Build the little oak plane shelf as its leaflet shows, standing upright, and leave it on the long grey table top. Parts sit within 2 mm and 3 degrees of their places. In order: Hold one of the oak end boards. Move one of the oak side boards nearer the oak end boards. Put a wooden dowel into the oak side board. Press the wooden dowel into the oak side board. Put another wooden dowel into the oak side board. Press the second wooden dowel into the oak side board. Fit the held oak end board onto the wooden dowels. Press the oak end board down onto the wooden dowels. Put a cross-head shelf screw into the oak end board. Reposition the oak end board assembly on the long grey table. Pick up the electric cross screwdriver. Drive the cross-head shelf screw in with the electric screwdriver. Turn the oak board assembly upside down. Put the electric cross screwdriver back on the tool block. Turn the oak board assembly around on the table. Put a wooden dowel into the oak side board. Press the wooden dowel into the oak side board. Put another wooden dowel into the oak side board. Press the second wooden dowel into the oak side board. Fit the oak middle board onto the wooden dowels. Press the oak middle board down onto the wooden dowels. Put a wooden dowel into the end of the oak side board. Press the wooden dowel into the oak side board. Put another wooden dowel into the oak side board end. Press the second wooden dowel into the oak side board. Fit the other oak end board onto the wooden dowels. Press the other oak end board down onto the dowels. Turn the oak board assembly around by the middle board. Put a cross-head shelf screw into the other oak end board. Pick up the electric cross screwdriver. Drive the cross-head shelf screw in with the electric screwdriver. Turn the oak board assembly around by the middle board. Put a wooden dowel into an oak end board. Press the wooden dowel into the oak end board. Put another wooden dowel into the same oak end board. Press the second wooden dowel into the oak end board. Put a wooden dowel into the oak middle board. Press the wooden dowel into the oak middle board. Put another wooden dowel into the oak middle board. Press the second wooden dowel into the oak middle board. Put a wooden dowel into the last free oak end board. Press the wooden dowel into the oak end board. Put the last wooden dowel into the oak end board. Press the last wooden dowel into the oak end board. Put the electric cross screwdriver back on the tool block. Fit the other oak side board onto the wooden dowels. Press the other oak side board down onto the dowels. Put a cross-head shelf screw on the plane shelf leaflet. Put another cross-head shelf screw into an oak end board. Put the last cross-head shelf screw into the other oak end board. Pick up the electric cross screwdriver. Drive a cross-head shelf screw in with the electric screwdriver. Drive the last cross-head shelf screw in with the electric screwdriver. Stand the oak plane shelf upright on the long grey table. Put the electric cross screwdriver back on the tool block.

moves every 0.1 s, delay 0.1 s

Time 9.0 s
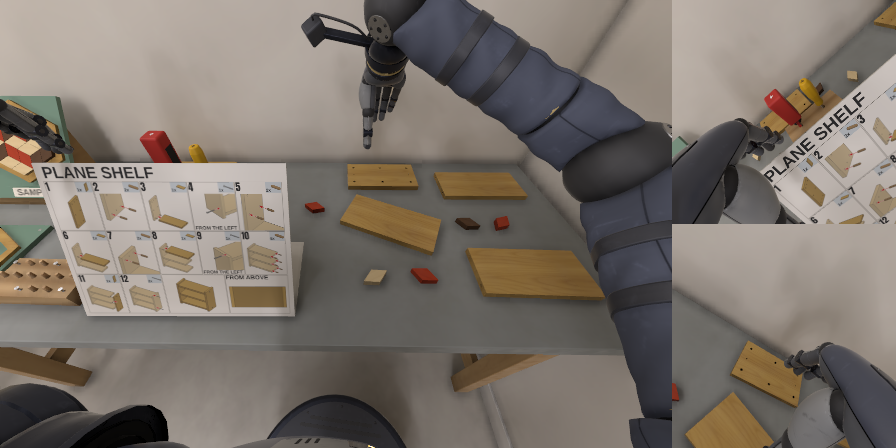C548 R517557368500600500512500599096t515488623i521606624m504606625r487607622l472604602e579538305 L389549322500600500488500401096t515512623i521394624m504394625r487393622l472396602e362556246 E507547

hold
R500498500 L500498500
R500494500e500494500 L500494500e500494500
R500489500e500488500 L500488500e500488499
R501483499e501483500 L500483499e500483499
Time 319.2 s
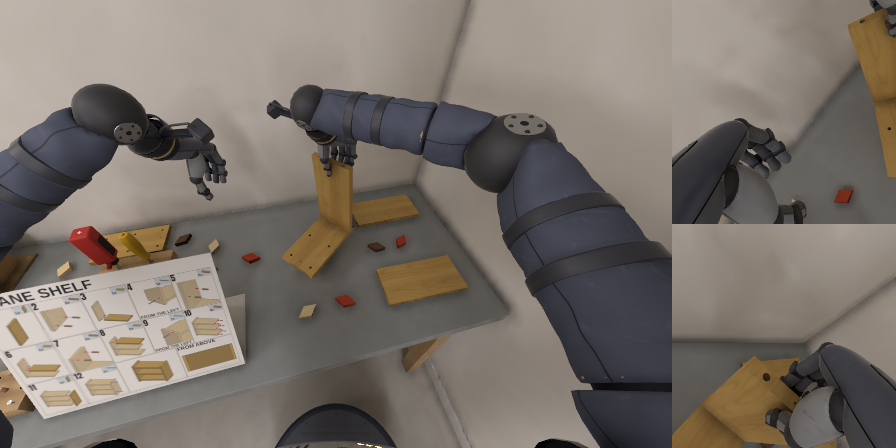C547 R497591384501600500541500591009t518533624i521558625m505556624r488554620l473552608e553540315 L433582354500600500491500400042t515482624i521425625m504425625r487425622l472423609e375563279 E500547

R481497502500471502500e509501501
R481498499499471501500
R481497495499472501500
R480497492500472501500
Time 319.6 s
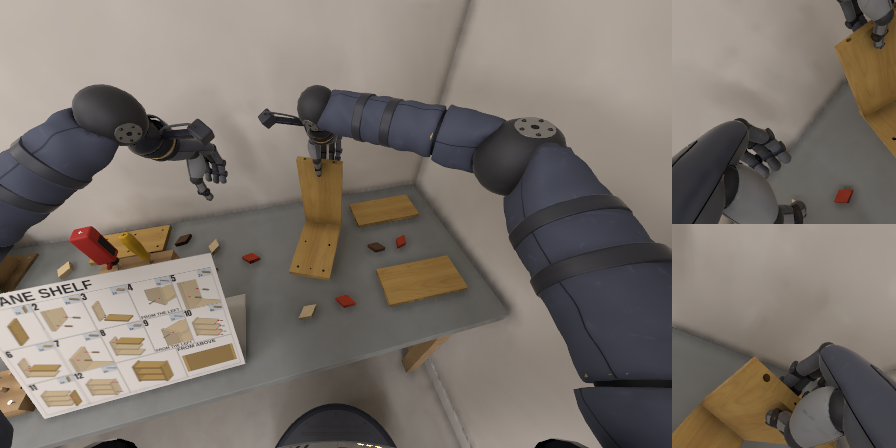C547 R488591384501600500498500600009t518533624i521557625m507556624r488554620l473552608e557541315 L433582354500600500491500400042t515482624i521425625m504425625r487425622l472423609e375564279 E500547

R480497491500471501500t503553463m498485492r501496499
R481498489499471501500
R483498487499472501500e503507501
R484498484499472500500m504488494e503506500
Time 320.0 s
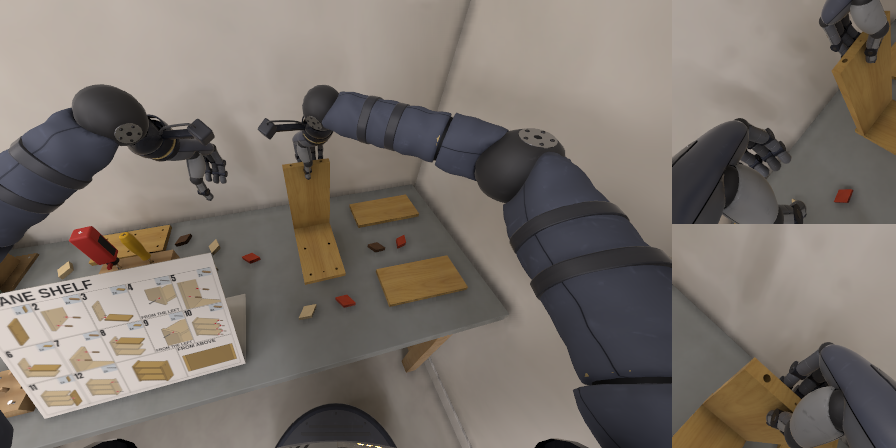C547 R480591380500600500456500590008t517533624i521558625m500555624r488553620l473552608e559544316 L433582354500600500491500400042t515482624i521425625m504425625r487425622l472423609e375564279 E500547

R485497481500471500500e503506500
R486497480500471500500e501507500
R488497479499472500500m502486493r500495498
R490497478499472500500
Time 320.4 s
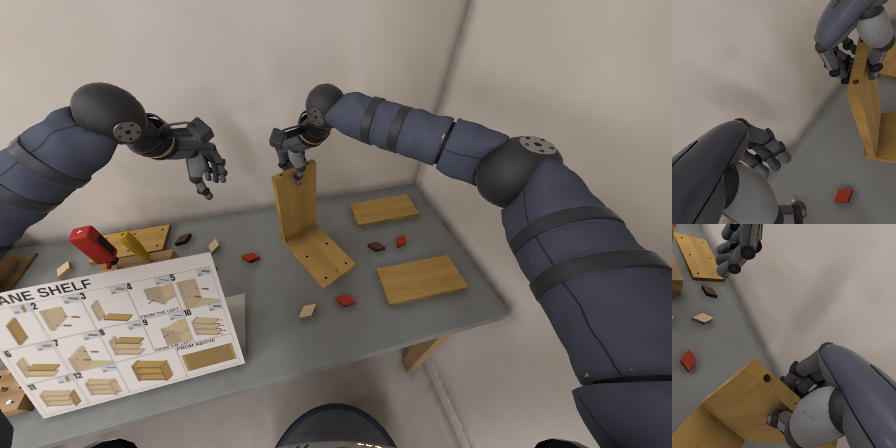C547 R473591373500600501422500562009t517533624i521558625m503556624r488554621l473552608e560547316 L433581354500600500491500400042t515482624i521425625m504425625r487425622l472423609e375563279 E500547

R493498476499471500500
R496498474499471500500e499507501
R497498474500472500500e498502501
R497498477500475499500e495502500
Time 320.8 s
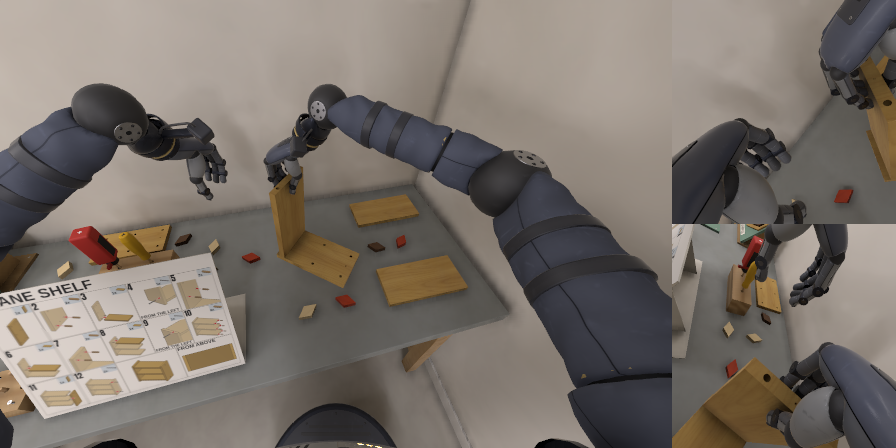C547 R470591362500600500403500523008t517533624i521558625m500555624r487553621l473552608e560552316 L433582354500600500491500400042t515482624i521425625m504425625r487425622l472423609e375564279 E500547

R498498481499480499500t503553463i498467480e493505500
R498497489499489499500e494503500
Re497498500
hold
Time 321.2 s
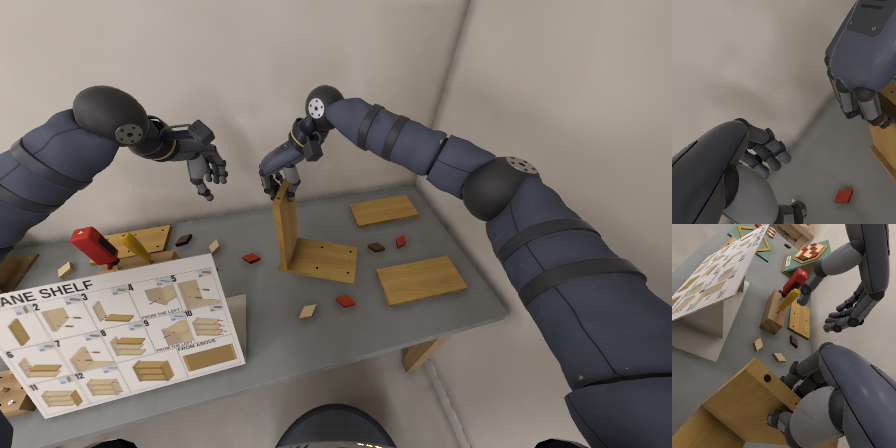C547 R469592356500600500400500499008t516533624i521558625m500555624r487553621l473552608e559554316 L433582354500600500491500400042t515482624i521425625m504425625r487425622l472423609e375563279 E500547

R501497500500500499500
hold
Rt502553463m505486492
hold
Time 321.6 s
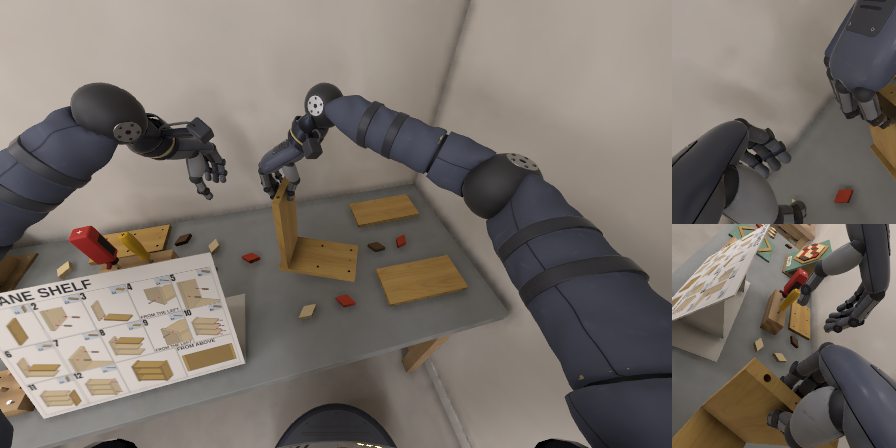C547 R469591356500600500400500499008t516533624i521558625m501555624r487554621l473552608e558553316 L433581354500600500491500400042t515482624i521425625m504425625r487425622l472423609e375563279 E500547

hold
R500497498
Ri497469482m496486493
hold
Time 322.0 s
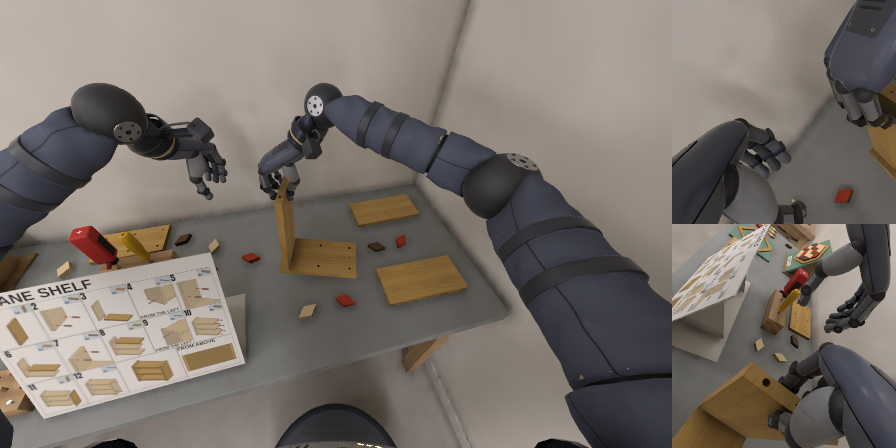C547 R469591356500600500400500499009t515532624i521556625m509556624r487555621l473554609e558553316 L433581354500600500491500400042t515482624i521425625m504425625r487425622l472423609e375563279 E500547

hold
R500506499m497485492r501493497l502498499
R500515499500499499500
R501519499
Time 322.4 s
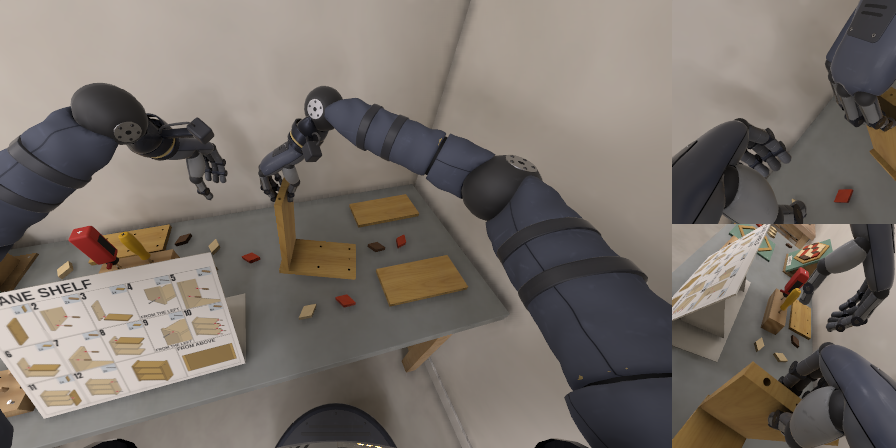C547 R469593356501600500400501499009t514532624i521557625m504556625r487555621l473554609e558554316 L433581354500600500491500400042t515482624i521425625m504425625r487425622l472423609e375563279 E500547

R500517499
R500517499500499500500
R500517499
R500517499500499499500
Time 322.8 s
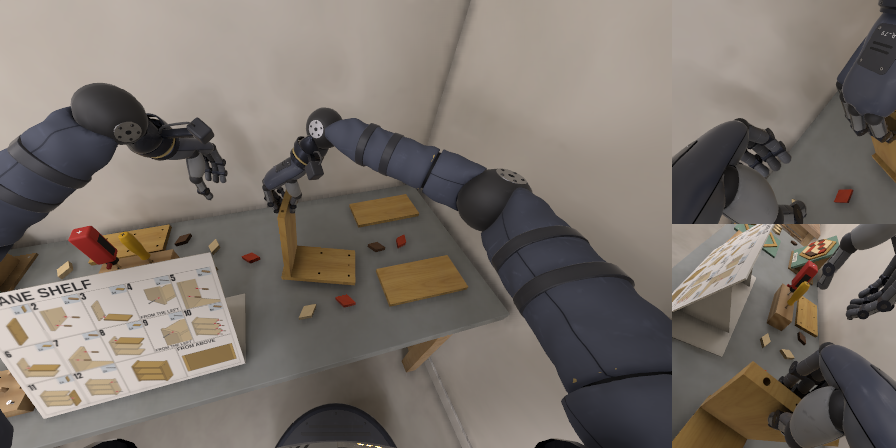C547 R469602356500600500400500498009t514532624i521557625m502556624r487555621l474553608e558559316 L433581354500600500491500400042t515482624i521425625m504425625r487425622l472423609e375563279 E500547

R501515499e499505499
R501510499e500503499
Rt505553464i497468481l500498499e501502499
hold
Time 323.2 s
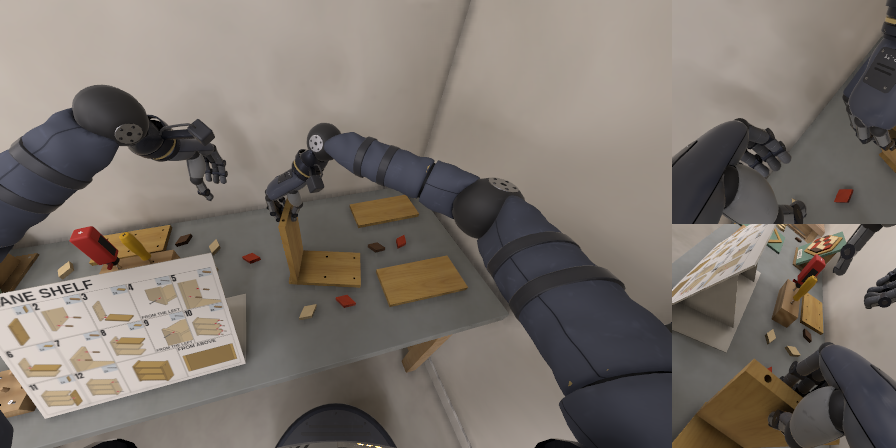C547 R469609356501600500400501497009t514533624i521557625m502556624r487555621l474554609e558563315 L433582354500600500491500400042t515482624i521425625m504425625r487425622l472423609e375564279 E500547

hold
R501501500500500501500t503545476i498475487m502489495r501495498l500499500
Rt499516495i499491497m501496499r500498499
Rt500499500i500501500m500501500r500501500l500501500
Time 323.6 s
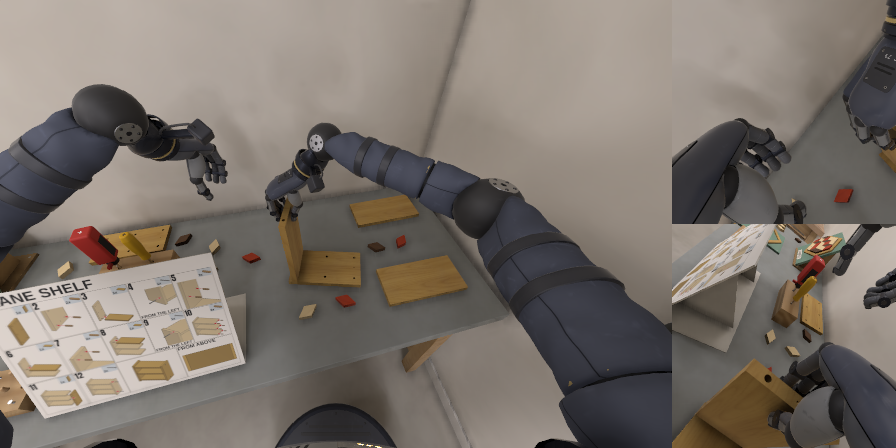C547 R469608356501600500400501497009t515533624i521557625m502556625r487555621l473554609e558563316 L433582354500600500491500400042t515482624i521425625m504425625r487425622l472423609e375564279 E500547

Rt500498500i500502500m500502500r500502500l500502500
Rt500497499i500503499m500503499r500503500l499503500
Rt500497499i500504499m499504499r500504500l500504500
Rt500491500i500512500m500512500r500512500l499511501
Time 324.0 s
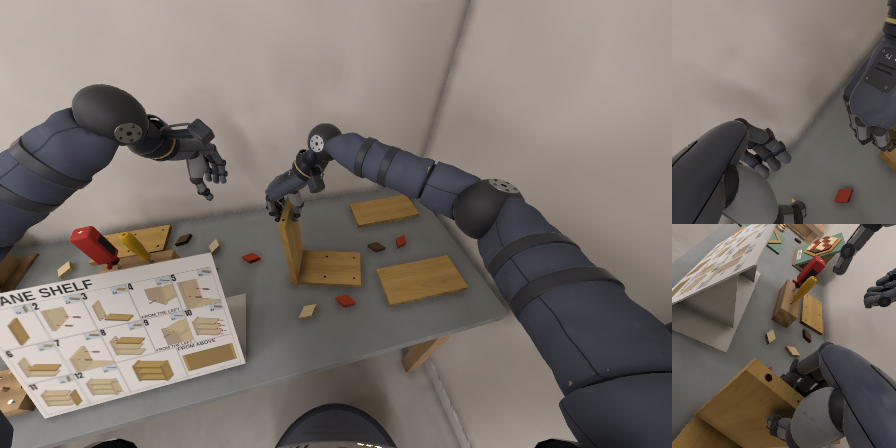C547 R469609356501600500400500497016t515529624i521561625m502559624r487558621l473557609e558564315 L433582354500600500491500400042t515482624i521425625m504425625r487425622l472423609e375564279 E500547

Rt500493501i500510501m501510501r500511500l499510501
Rt500496501i500505501l500510500
Rt501500500m502501500r500503500l500507500
Ri500499500
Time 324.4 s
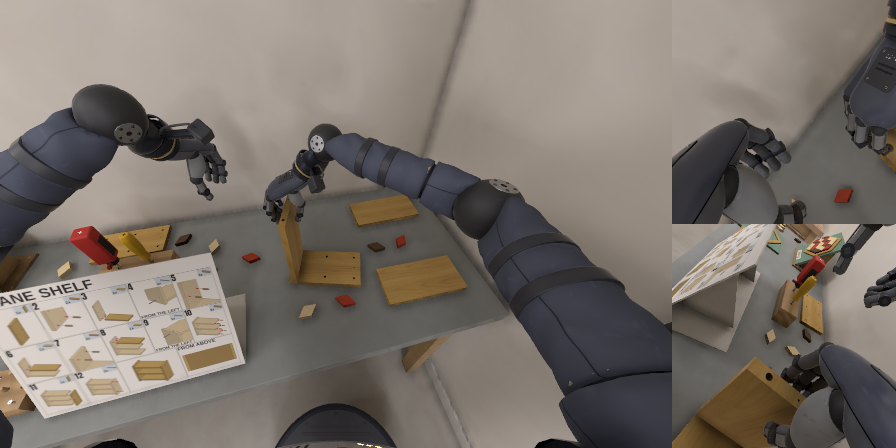C547 R469609356500600500400500497033t514522624i521571626m503570625r487570621l473569609e558564315 L433582354500600500491500400042t515482624i521425625m504425625r487425622l472423609e375564279 E500547

Rt500501500m501500500
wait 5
R500500500
hold
hold
R500486500
R500472500e500483502
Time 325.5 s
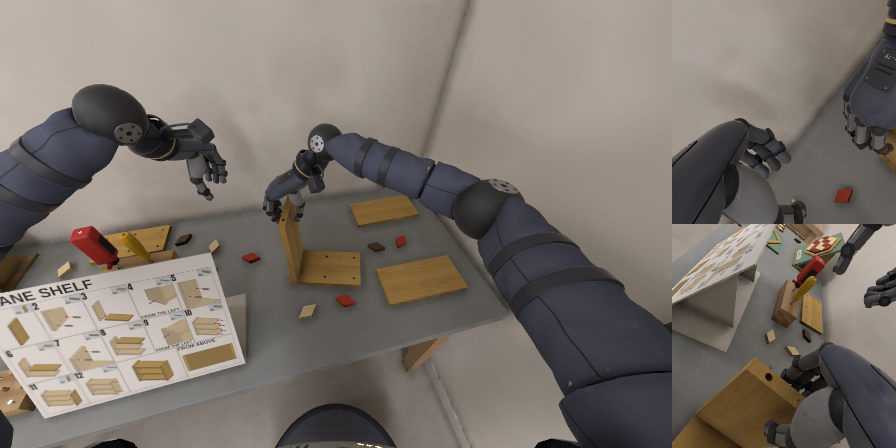C547 R469609356500600500400500497031t515523624i521570626m504570625r487570621l472572610e558564315 L433582354500600500491500400042t515482624i521425625m504425625r487425622l472423609e375564279 E500547

R500467500e500478502
R500472500
R500483500
hold
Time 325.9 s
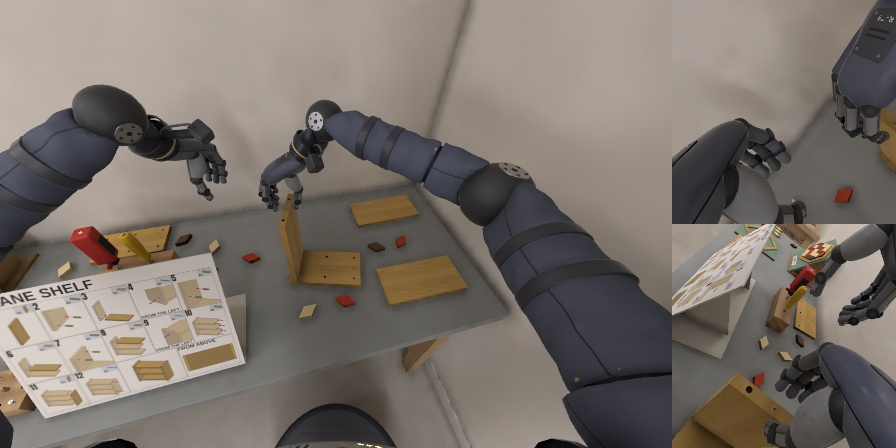C547 R469597356500600500400500497031t515523624i521570626m504570625r487570621l472572610e558556316 L433582354500600500491500400042t515482624i521425625m504425625r487425622l472423609e375564279 E500547

hold
R500500500
hold
Lt500503501i500496501m500498500r500501499
Lt499512502i501486502m501490501r501513494l501506499
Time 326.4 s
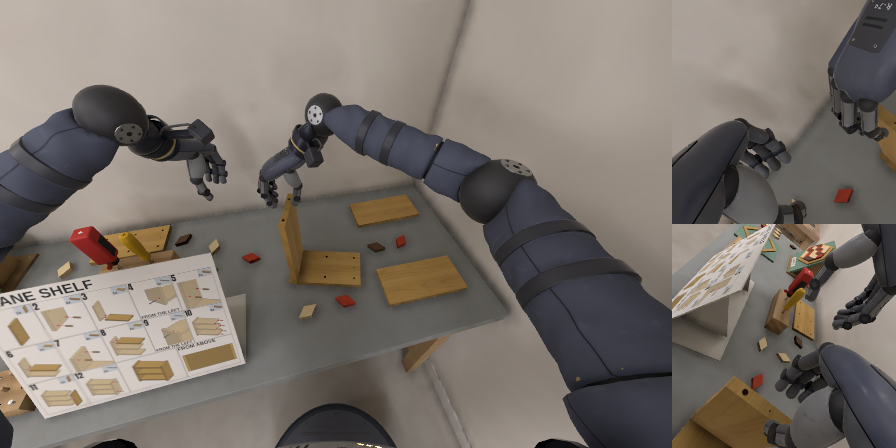C547 R469595356500600500400500497031t515523624i521570626m504570625r487570621l472572610e558556316 L433582354500600500491500400042t515482624i521424625m504425625r487425622l472423609e375564279 E500547

Lt500522500i502476500m501479501r502530476l504523491
Lt500525498i502477498m502474500r502532458l507537470
Lt500518497i502484497m502479499r502518455l505529456
Lr501505471
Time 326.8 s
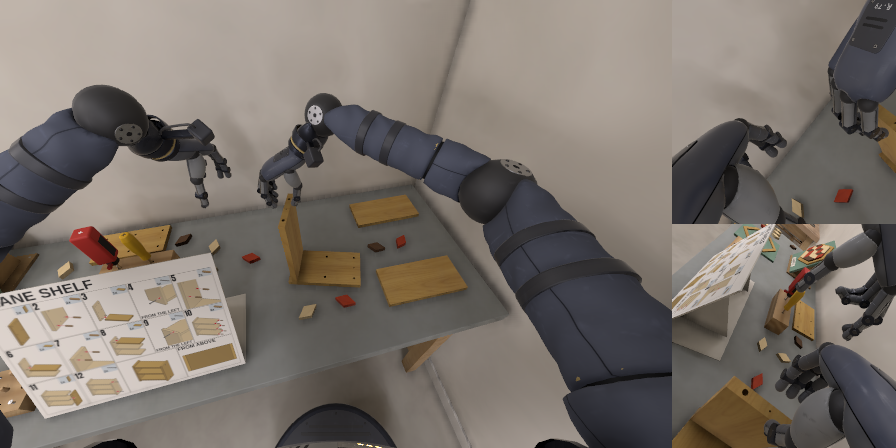C547 R469595356500600500400500497031t515523624i521570626m504570625r487570621l472572610e558556316 L433582354500600500491500400092t515507624i523398625m505401626r490459587l478457589e375564279 E500547

Lt500503499
Lr500499497
Lr500500498l501500498
hold
Ll500500498
Ll500500498
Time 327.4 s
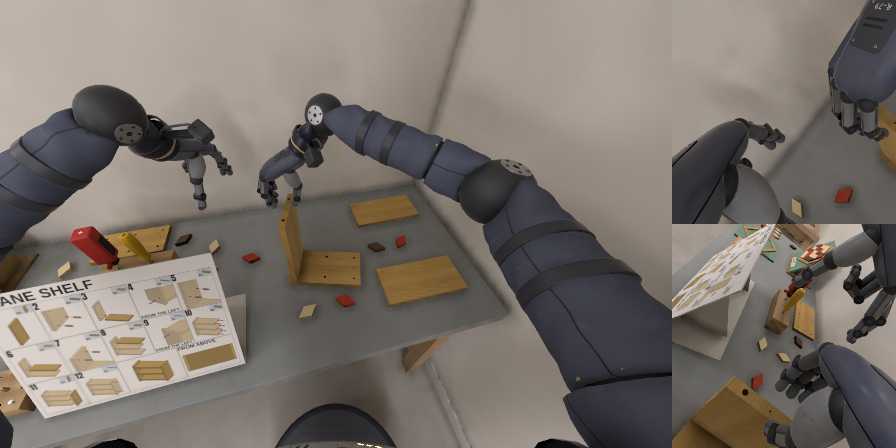C547 R469595356500600500400500497031t515523624i521570626m504570625r487570621l472572610e558556316 L433582354500600500491500400096t515512623i524394624m506393625r490460566l479462562e375564279 E500547

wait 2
Ll500499499
R502499500500501500500 L498500497t500490502i500509502m500505500
R510497502500506500500 L489500484500499500500t500483502i500516502m500512500
R519494504500511500500 L479500470500497500500t500485501i500514501m500512500
R525492504500515500500 L472499460500497500500t500489500i500510500m500512500
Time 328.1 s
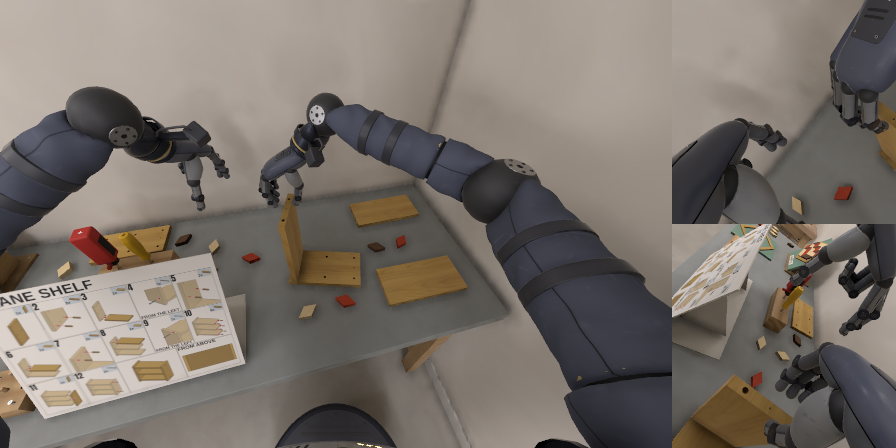C547 R471595356500600500400500501031t515523624i521570626m504570625r487570621l472572610e560555316 L431582351500600500491500400087t515503625i524403626m506399625r490460566l479461560e373563275 E500547

R528491505500517500500 L469499456500497500500t500490500i500509500m500512500
R529491506500518500500 L467500456500496500500t500487500i500510500m500512500
R529492506500518500500 L466500458499496500500t500488500i500510500m500512500
R529492506500518500500e529488492 L464500460499497500500t500490500i500511500m500512500
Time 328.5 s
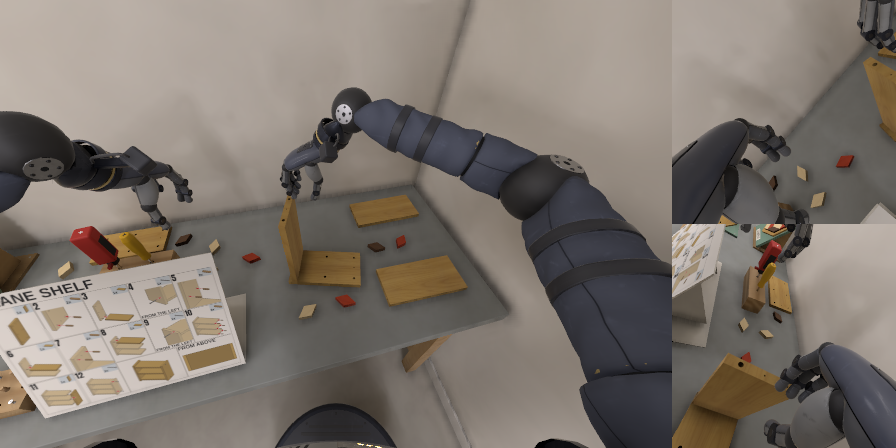C547 R482591359500600500403500526031t515523624i521570626m504570625r487570621l472572610e573553315 L417582333500600501497501400056t515488625i524417626m506415626r490460566l479461560e363557252 E500547

R529492507500518500500e524487493 L461500463499497500500t500491500i500513500m500512500
R529492507500518500500e523489492 L458500465499496500500t500491500i500514500m500513500e507468432
R528491506500517500500 L456499468500496499500t500490500i500508500m500511500e513474437
R528492506500517499500 L455500470500496499500t500495499i500505499m500506499
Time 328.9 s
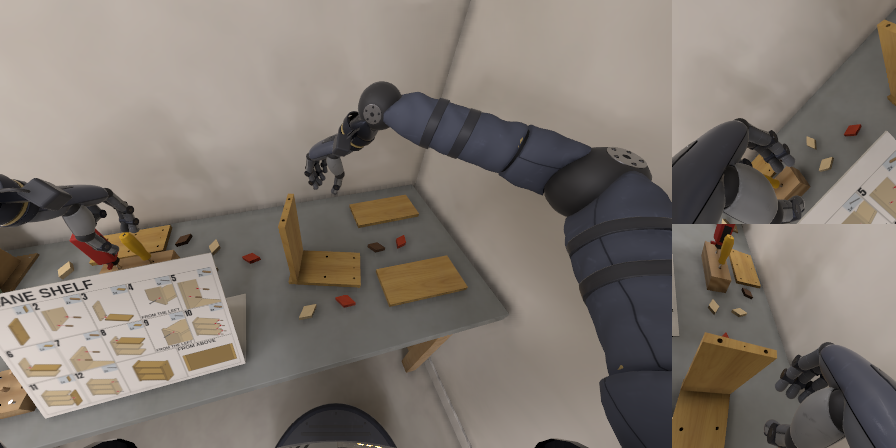C547 R495588362500600500414500552031t515523624i521570626m504570625r487570621l472572610e585548311 L400582316500600500502500400029t515475625i524433626m506431626r490460566l479461560e362542221 E500547

R528492507500518500500 L453500471500496500500t500499499i500503499m500501499
R528492507500518500500 L453500471500497501500t501492497i499506498m500504498r500500499l500500499
R529492507500518499500 L454499471500497500500t500498500i500501500m500501500r500499500l501500500
R529492507500518499500 L454500471499496500500t501490498i499504499m500505499r500500499l501500499e515501471
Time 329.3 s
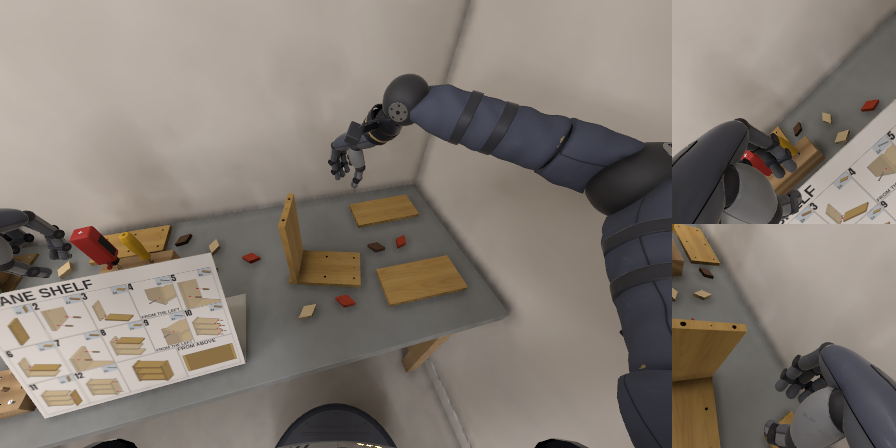C547 R508584365500600500431500573031t515523624i521570626m504570625r487570621l472572610e593544307 L380582303500600501508501400016t515469624i524439625m506437624r490460566l478461560e370535199 E500547

R528492507500517500500 L454500471499496500500t502479492i498510496m499510496r500500497l501500497e513504476
R528492507500517500500 L454500471500497500500t500497500i500501500m500502500r500500501l500500499e511507481
R528491507500518500500 L454502472500496501500t499510503i501494502m500495502l500500501
R528492506500518500500 L454507473499496501500r500500502
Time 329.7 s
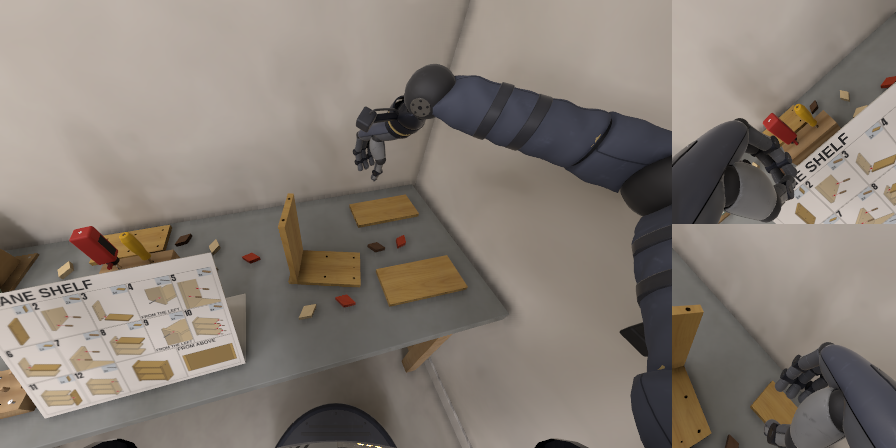C547 R520580368500600500453500589031t515523624i521570626m504570625r487570621l472572610e600541303 L359582290501600501513500401000t516455620i522445623m506445622r490460564l479461558e376537188 E500547

R529492506500518499500 L455515476499496500500
R529492507500518499500e508492493 L460527482500496500500t500503501
R527492507500517500500e506491494 L466537489500496501500
R524493506500515500500e505494495 L473545496500496501500
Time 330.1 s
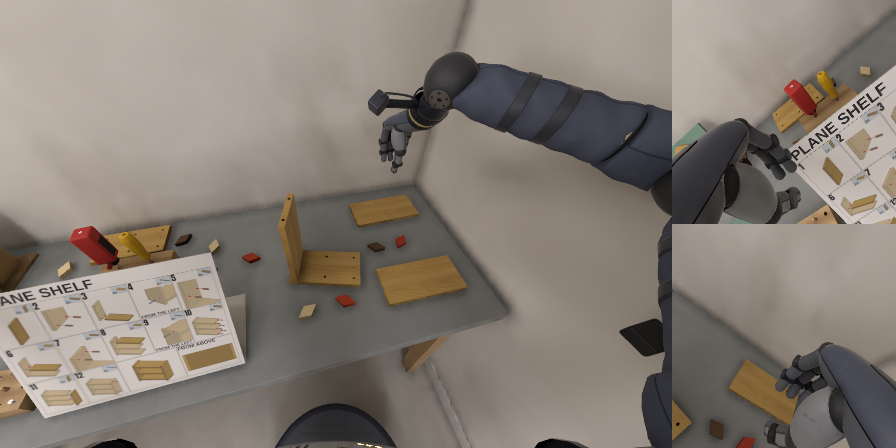C547 R533577371500600500480500598031t515523624i521570626m504570625r487570621l472572610e604538300 L340589280501600500519500402015t515468624i523438625m506438625r490460566l479461559e378540185 E500547

R519495505500511500500e503497497 L478549500500496501500
R510498503500506500500e500496499 L481550503500496501500
Re499497500 L482551503500496501500
L483551502500496500500
